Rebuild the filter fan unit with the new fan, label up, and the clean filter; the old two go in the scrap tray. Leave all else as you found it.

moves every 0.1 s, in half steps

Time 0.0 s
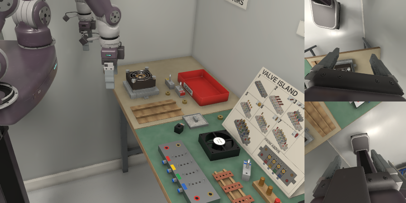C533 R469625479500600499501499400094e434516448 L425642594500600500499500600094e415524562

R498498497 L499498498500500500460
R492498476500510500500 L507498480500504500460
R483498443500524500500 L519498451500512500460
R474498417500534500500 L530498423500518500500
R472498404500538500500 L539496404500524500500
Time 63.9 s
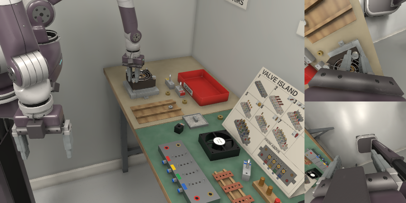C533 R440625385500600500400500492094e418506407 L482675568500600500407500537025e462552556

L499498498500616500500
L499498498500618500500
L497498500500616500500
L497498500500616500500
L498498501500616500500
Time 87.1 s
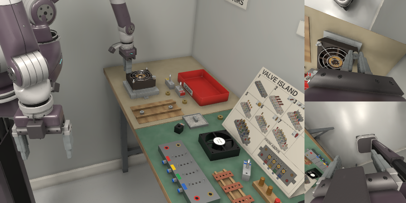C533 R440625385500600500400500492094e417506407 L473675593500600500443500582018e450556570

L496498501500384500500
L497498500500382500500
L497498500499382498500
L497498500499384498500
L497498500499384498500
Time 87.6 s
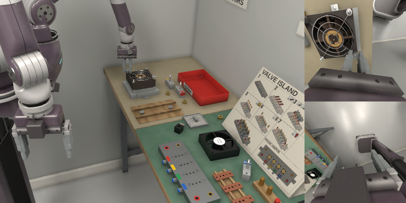C533 R440625385500600500400500492094e417506407 L473675593500600500401500485018e451556570

L497498500499382498500
L497498500499382498500
L497498500500384500500
L497498500500384500500
L497498500500384500500
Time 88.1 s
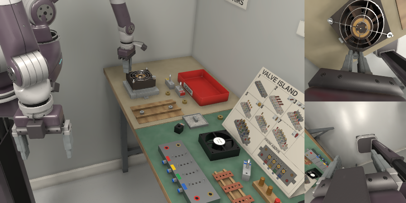C533 R440625385500600500400500492094e417506407 L472675593500600500471500404018e450556570

L497498500500384500500
L497498500500384500500
L497498500500392500500
L497498500500432500500
hold
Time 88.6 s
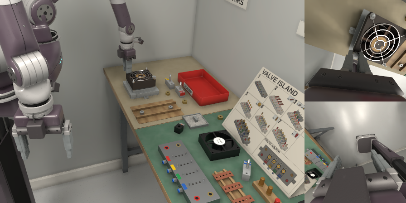C533 R440625385500600500400500492094e417506407 L472675593500600500553500415018e450556570

hold
L497498500500500500500
hold
L497498500500508500510
L497498500500550500507
L497498500500594500500
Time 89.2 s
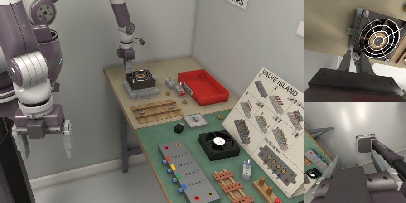C533 R440625385500600500400500492094e417506407 L472675593500600500529500404028e450556570

L498498501500612500500
L500498500500616500500
L499498498500616500500
L499498498500616500500
L499498498500616500500
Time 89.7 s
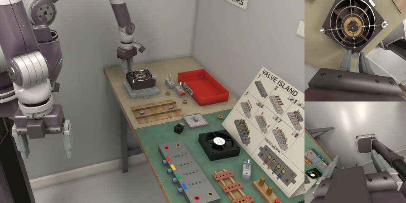C533 R440625385500600500400500492094e417506407 L472675593500600500427500431025e450556570

L499498498500616500500
L499498498500616500500
L497498500500616500500
L497498500500616500500
L499498498500616500500
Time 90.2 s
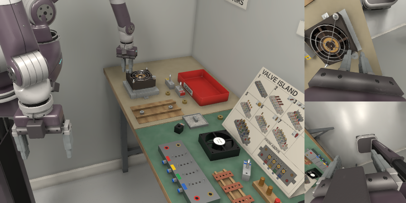C533 R440625385500600500400500492094e417506407 L472675593500600500406500535025e450556570

L499498498500616500500
L499498498500618500500
L499498498500616500500
Re498500501 L499498498500616500500e505496504
L499498498502616499500
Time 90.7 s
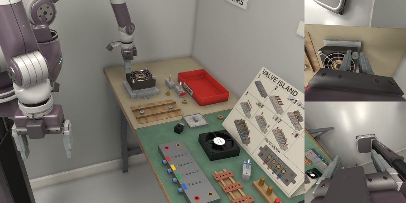C533 R440625385500600500400500492094e417506407 L473675593500600500490500599025e451556570

L497498500502618499500
L497498500501618502500
L499498498501616502500
L499498498500616500500
L499498498500616500500
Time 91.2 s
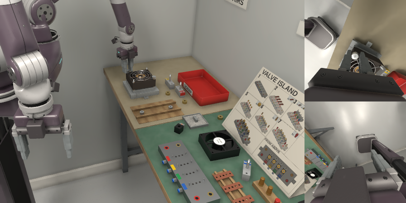C533 R440625385500600500400500492094e417506407 L473675593500600500585500553025e451556570

L499498498500616500500
L499498498502616499500
L497498500502616499500
L496498498500600500474
L499496498500518500500
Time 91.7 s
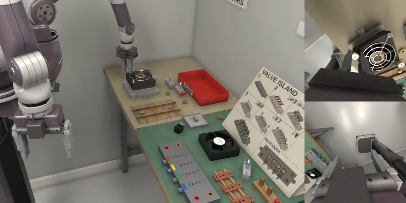C533 R440625385500600500400500492094e417506407 L473675593500600500592500461018e451556570

L499498498500430500500
L499498498500390500500
L499498498500382500500
L499498498500384500500
L499498498500384500500
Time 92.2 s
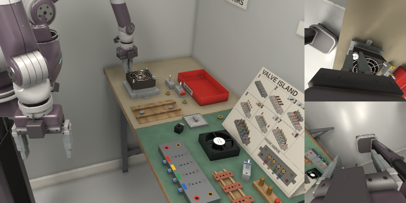C533 R440625385500600500400500492094e417506407 L472675593500600500581500558017e451556570

L499498498500384500500
L499498498500382500500
L499498498500384500500
L500498500500384500500
L500498500502382499500
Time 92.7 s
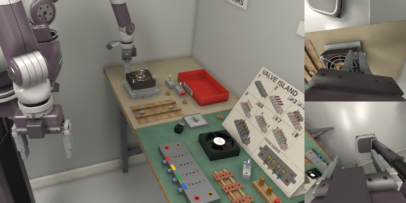C533 R440625385500600500400500492094e417506407 L472675593500600500484500599017e451556570

L500498500502384499500
L500498500499384498500
L500498500499382498500
L498498501502382499500
L498498501502384499500
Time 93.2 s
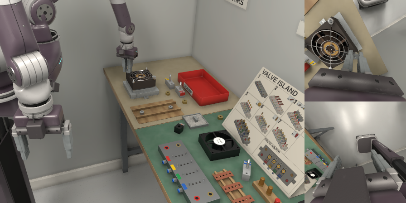C533 R440625385500600500400500492094e417506407 L473675593500600500404500528017e451556570

L498498501499384498500
L498498501499384498500
L498498501502384499500
L498498501502384499500
L498498501500384500500
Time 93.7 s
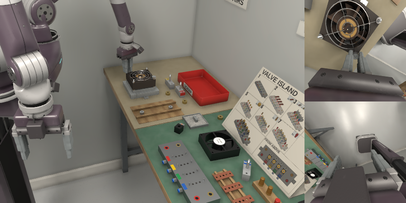C533 R440625385500600500400500492094e417506407 L473675593500600500432500427017e451556570

L498498501500382500500
L497498500500382500500
L497498500500384500500
L497498500500384500500
L497498500500392500500
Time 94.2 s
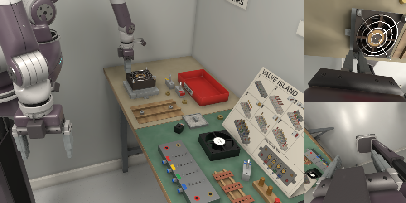C533 R440625385500600500400500492094e417506407 L473675593500600500535500406017e450556570

L497498500502432499500
hold
L497498500500496500500
hold
hold
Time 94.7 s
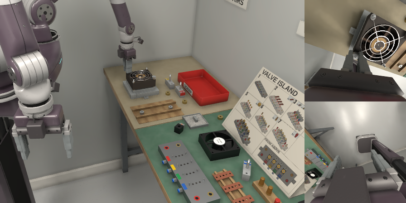C533 R440625385500600500400500492094e417506407 L473675593500600500554500416017e450556570

L497498500500550500510
L497498500500600500508
L497498500500616500500
L499498498500616500500
L499496498500618500500
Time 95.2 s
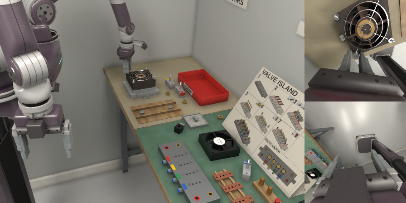C533 R440625385500600500400500492094e417506407 L472675593500600500464500407025e450556570

L499496498500618500500
L499498498500616500500
L499500498502616499500
L497498500502616499500
L497498500501616502500
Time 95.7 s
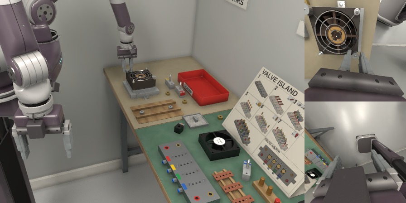C533 R440625385500600500400500492094e417506407 L473675593501600500400501491025e450556570

L498498497501616502500
L499498498500618500500
Re498500501 L499498498500616500500e505498506
L499498498501616502500
L497498500501616502500
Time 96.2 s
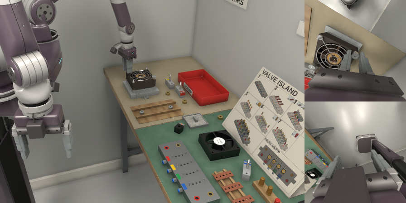C533 R440625386500600500400500492094e417506408 L473675593500600500448500586025e451555570

L497498500500618500500
L499498498500616500500
L499498498500616500500
L498498497501616502500
L497498500501616502500
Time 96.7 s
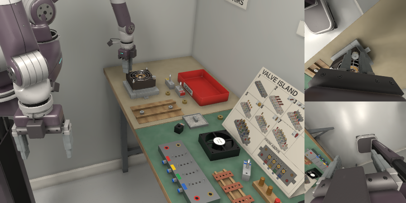C533 R440625385500600500400500492094e417506408 L473675593500600500554500584025e451555570

L499498498500616500500
L499498498500616500500
L497498500502618499500
L497498500502616499500
L499498498500616500500
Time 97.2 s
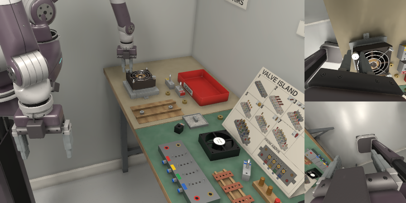C533 R440625385500600500400500492094e417506408 L472675593500600500599500488025e451555570

L499498498500600500474
L499498498500518500500
L499498498500430500500
L497498500500390500500
L499498498500382500500
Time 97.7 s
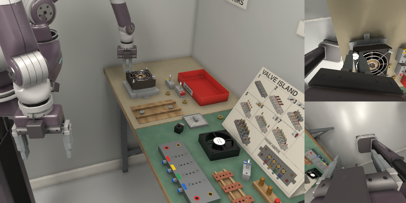C533 R440625385500600500400500492094e417506408 L473675593500600500599500517018e451555570

L499498498500382500500
L499498498500384500500
L499498498500384500500
L499498498499384498500
L499498498500382497500
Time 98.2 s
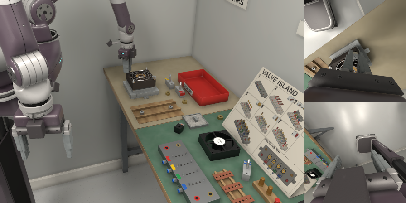C533 R440625385500600500400500492094e417506408 L472675593500600500528500596017e451555570

L499498498500382500500
L500498500500384500500
L500498500500384500500
L500498500499384498500
L500498500499384498500
